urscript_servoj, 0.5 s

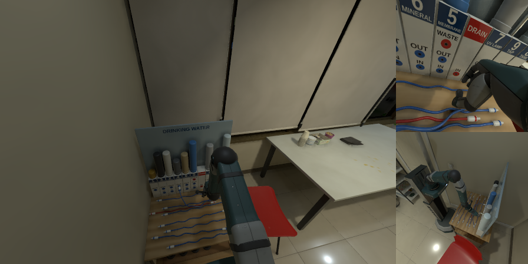R joints 2 62 112 -35 28, 593 6 874, 15 27 -95, 91 -41 2, 12, tips 17 28 106, 18 66 108, 6 44 74. Torso joints 802. Camera 28 156 1775, 83 -16 -54, -19 -98 0
servoj([0.0425, 1.0789, 1.9495, -0.6154, 0.4819])
rq_move(224)
set_thumb([0.017, 0.028, 0.106])
set_index([0.018, 0.066, 0.108])
set_middle([0.006, 0.044, 0.074])
set_torso([0.802])

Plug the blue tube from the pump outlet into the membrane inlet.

servoj([0.1516, 1.1382, 1.9096, -0.7183, -0.4274])
set_thumb([0.018, 0.028, 0.107])
set_index([0.017, 0.066, 0.108])
set_middle([0.006, 0.044, 0.075])
